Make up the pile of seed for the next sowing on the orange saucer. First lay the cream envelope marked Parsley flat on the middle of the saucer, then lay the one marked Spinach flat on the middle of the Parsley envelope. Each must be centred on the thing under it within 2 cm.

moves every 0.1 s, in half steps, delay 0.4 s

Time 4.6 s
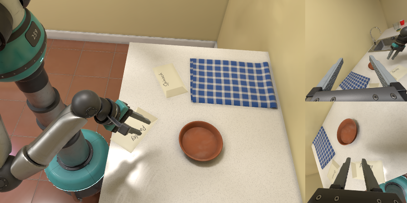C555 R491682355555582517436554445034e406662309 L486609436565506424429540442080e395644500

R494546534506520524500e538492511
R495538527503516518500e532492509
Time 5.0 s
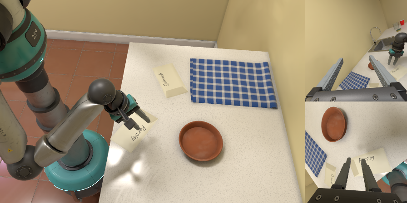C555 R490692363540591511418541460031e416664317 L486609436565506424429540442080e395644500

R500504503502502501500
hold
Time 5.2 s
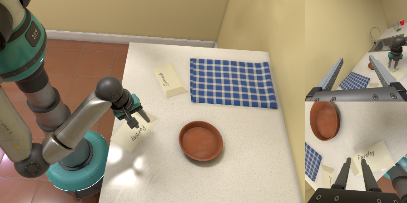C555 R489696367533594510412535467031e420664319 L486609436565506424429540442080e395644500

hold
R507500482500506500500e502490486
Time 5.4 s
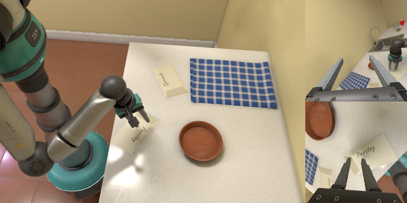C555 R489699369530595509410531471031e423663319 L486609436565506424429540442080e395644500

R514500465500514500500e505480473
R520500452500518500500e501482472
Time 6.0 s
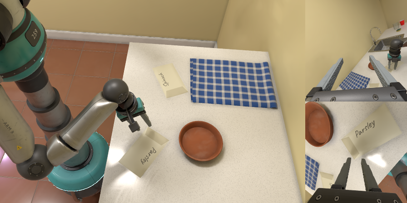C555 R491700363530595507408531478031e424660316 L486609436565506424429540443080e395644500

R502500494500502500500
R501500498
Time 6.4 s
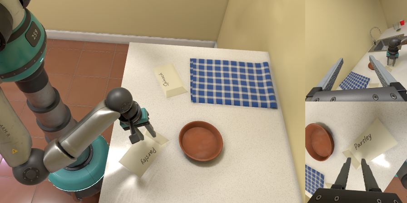C555 R495699355532595503406532489031e423659313 L486609436565506424429540442080e395644500

R507498482500502500500
R514500465500506500500
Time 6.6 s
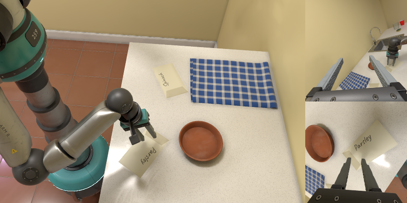C555 R495699354532595504406532489031e423659313 L486609436565506424429540442080e395644500

R517500462501506498500
R513498469500504497500
R507500482
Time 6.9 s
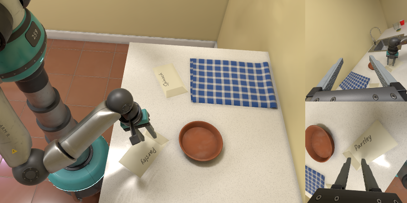C555 R495699354532595504406532489031e423658313 L486609436565506424429540442080e395644500

hold
hold
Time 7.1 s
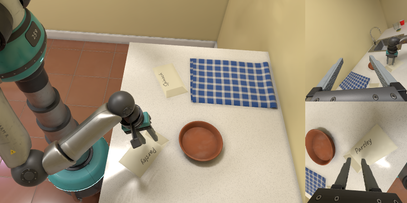C555 R497699350532595503406532491031e423658311 L486609436565506424429540442080e395644500

hold
hold
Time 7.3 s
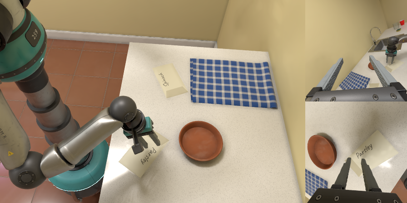C555 R498699347532595503406533493031e423657310 L486609436565506424429540442080e395644500

R500506500
R500510500
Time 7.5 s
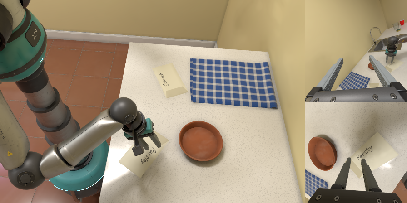C555 R499699346533594502406533493031e423657310 L486609436565506424429540442080e395644500

R498512499
R498512499
R500512500
R500510500
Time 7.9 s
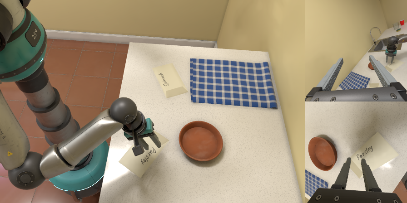C555 R499700346533594502406533493031e423657310 L486609436565506424429540442080e395644500

R500510500
R500512500
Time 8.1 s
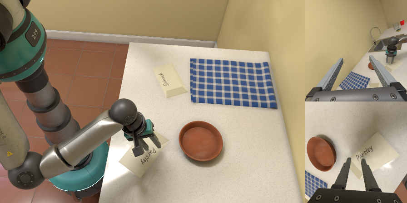C555 R498701346533594502406533493031e422657310 L486609436565506424429540442080e395644500

R499512502
R500512500
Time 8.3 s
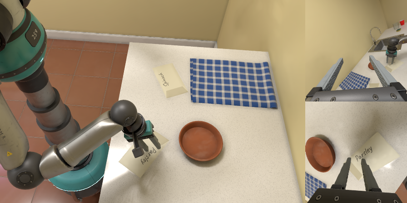C555 R498702346533594502406533493031e422657310 L486609436565506424429540442080e395644500

R500512500
R500512500
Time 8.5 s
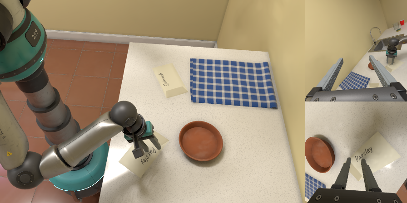C555 R498703346533594502406533493031e422658310 L486609436565506424429540442080e395644500

R500500500
hold
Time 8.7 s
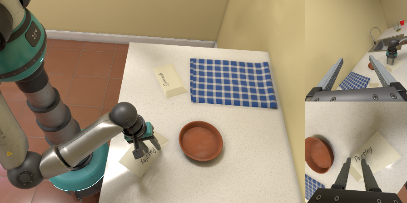C555 R498705346533594502406533493031e421658310 L486609436565506424429540442080e395644500

hold
hold
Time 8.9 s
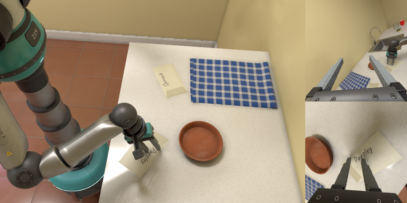C555 R498705346533594502406533493031e421658311 L486609437565506424429540442080e395644500

hold
hold
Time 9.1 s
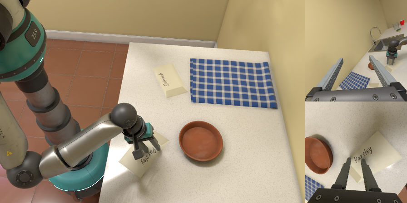C555 R498705346533595502406533493031e421658311 L486609436565506424429540442080e395644500

R490506497500502500500
R478510492500504500500
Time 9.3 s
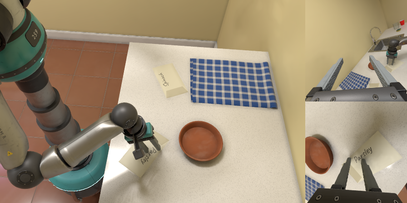C555 R498705346533594502406533493031e421658311 L486609436565506424429540442080e395644500

R461512485500506503500
R446512480499508504500
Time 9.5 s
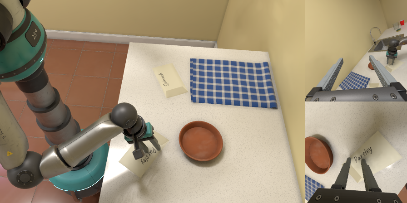C555 R498705346533594502406533493031e421658311 L486609436565506424429540442080e395644500

R439512476499510504500
R439512476499510504500
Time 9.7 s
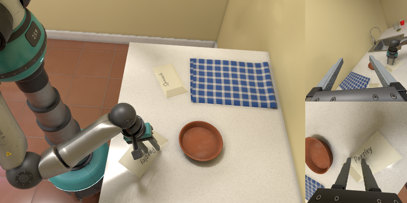C555 R497705346533594502406533494030e421658310 L486609437565506424429540442080e395644500

R448512481499508504500
R459512486
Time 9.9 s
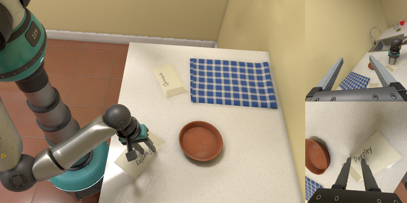C555 R493705344533594502406533496030e418658309 L486609437565506424429540443080e395644500

R475512492500502503500
hold
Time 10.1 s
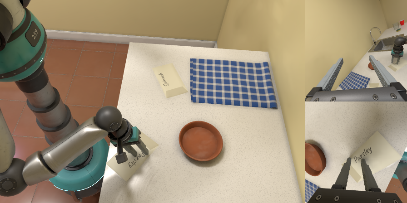C555 R487705342533595500405533500030e413658306 L486609437565506424429540443080e395644500

hold
hold
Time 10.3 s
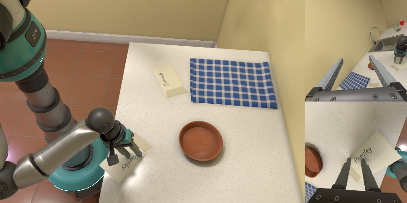C555 R482705340532595499405532502030e408657304 L486609437565506424429540443080e395644500

R494500498501498496500
R491490498502496486500
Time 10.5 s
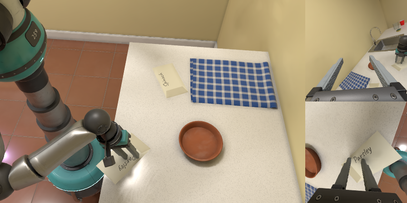C555 R481705340532595499405532503030e406656302 L486609437565506424429540442080e395644500

R488480495502494476500
R484472494505494470500
R471474491505492467500
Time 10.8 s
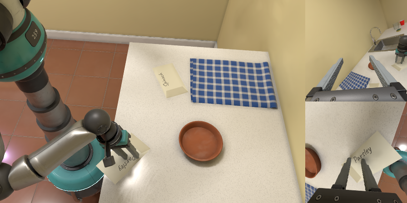C555 R481705340532595499405532503030e406656302 L486609437565506424429540442080e395644500

R463480494506490466500
R465486501506490471500e384500527
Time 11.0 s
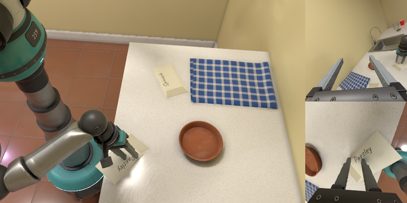C555 R480705339536593500407536501031e403655301 L486609436565506424429540442080e395644500

R467492495504492477500e376530568
R466496487503496479500e389510562
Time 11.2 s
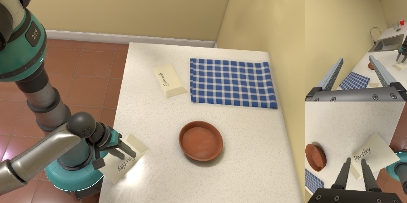C555 R478702338547588503412547500031e395652297 L486609436565506424429540442080e395644500

R461494487504494474500e399480548
R455490488503492469500e398462545
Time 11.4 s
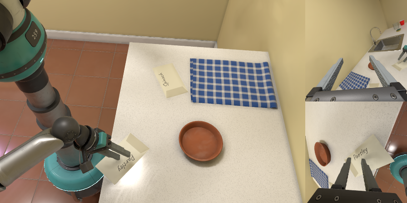C555 R474699338558581506419558498031e385646293 L486609436565506424429540443080e395644500

R449490488505492467500e408450540
R449492488506492466500e431444525
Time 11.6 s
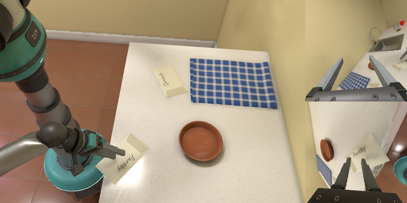C555 R470698337565576510424565497031e372649300 L486609436565506424429540443080e395644500

R454496487506492466500e459446502
R456500486507492464500e484454481
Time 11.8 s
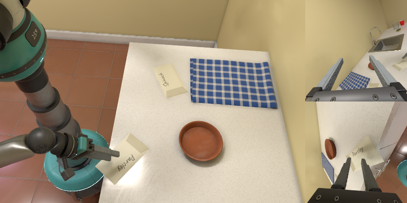C555 R466697336571569512431572496031e361647306 L486609436565506424429540443080e395644500

R462510489506492463500e509472468
R467520490504492464500e528494464
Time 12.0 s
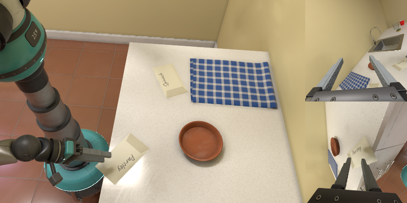C555 R461696334579560516440580495031e350642310 L486609437565506424429540443080e395644500

R472528487504494464500e538518472
R474532488506492466500e544538482
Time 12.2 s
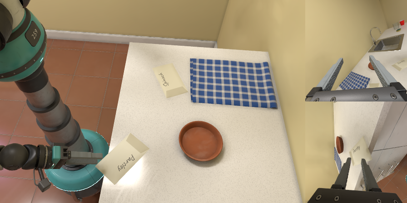C555 R455696333585549520451587495031e345635310 L486609436565506424429540443080e395644500

R482532493505490467500e546550495
R494530498505492470500e549558505
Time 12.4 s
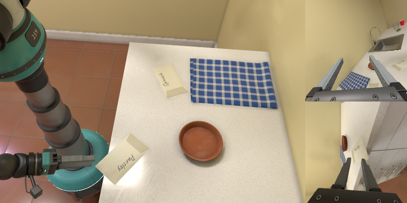C555 R450697332590536524464593496031e346632307 L486609436565506424429540442080e395644500

R513522503504494480500e544548504
R529512509502496489500e537532500
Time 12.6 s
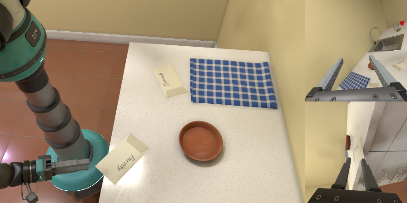C555 R447700330594523526477597497031e350634304 L486609436565506424429540442080e395644500

R525506508e523516498
Re508504499
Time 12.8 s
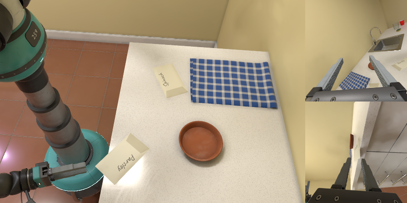C555 R445704329595511530489599498031e355639303 L486609436565506424429540443080e395644500

hold
hold
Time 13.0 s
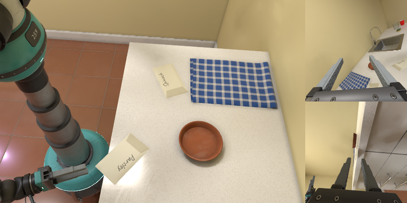C555 R446707330595502532498600500031e360645304 L486609436565506424429540442080e395644500

R512500505500500500495e510504495
R526500509e521506491
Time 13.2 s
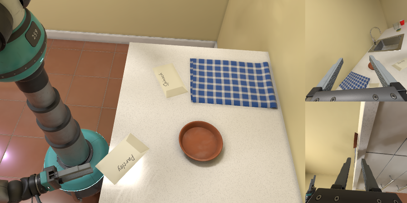C555 R449707331594500533500600500031e363647304 L486609436565506424429540442080e395644500

R528502511500500500495e521506491
R522502508500502500495e514504496
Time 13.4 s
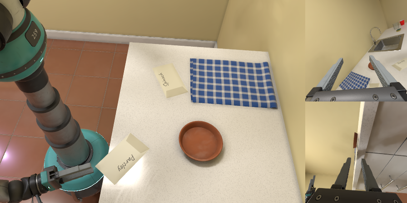C555 R449707331594500533500600500031e363647303 L486609436565506424429540443080e395644500

R512500505500500500495
hold
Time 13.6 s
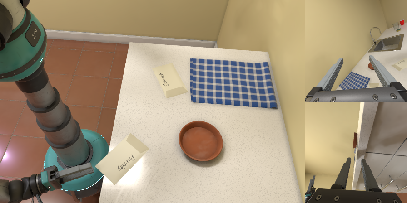C555 R450707331594500533500600500028e364647303 L486609436565506424429540442080e395644500

hold
R500500500500500500495
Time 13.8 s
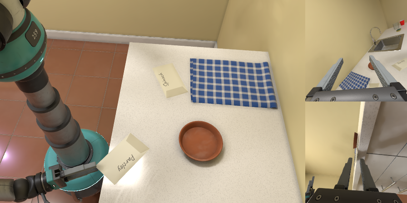C555 R453708333594500533500600500023e367648302 L486609436565506424429540442080e395644500

hold
R500500500500500500496
